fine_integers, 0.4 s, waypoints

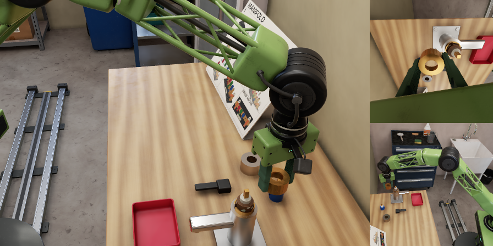R 1015 -115 1050, 0 0 -100, -86 -51 0, 48. Camera 908 -646 1616, -11 77 -63, 99 15 0
101543,-11538,104999,27308,-15477,63,4840

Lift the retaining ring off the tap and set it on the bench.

105070,-10082,102210,21510,-22905,108,3880
